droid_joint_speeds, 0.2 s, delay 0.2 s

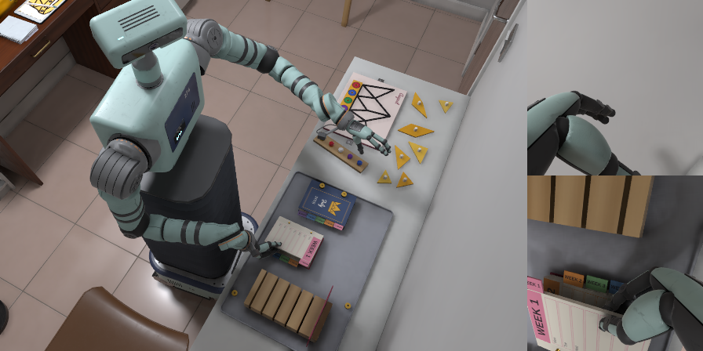R joints -11 2 -13 109 34 -71 161, 391 -126 53, 73 62 -27, -10 -30 -95, 0, tips 13 34 103, 19 45 105, 6 45 105. L joints 25 40 -29 97 11 -29 51, 593 199 227, 63 -20 -75, -72 22 -66, 81, tips 13 10 103, 18 -89 104, 3 -90 105. Torso joints 351. Base. Camera 547 -639 1438, -18 46 -87, 94 33 -2

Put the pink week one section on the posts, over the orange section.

[0.20, -0.22, 0.05, 0.02, -0.13, -0.92, 0.37, 0.98, -0.002, -0.027, 0.008, 0.004, 0.017, 0.005, 0.002, 0.020, 0.006, 0.00, 0.00, 0.00, 0.00, 0.00, 0.00, 0.00, 0.00, 0.000, 0.000, 0.000, 0.000, 0.000, 0.000, 0.000, 0.000, 0.000, 0.000, 0.000, 0.000, 0.00]
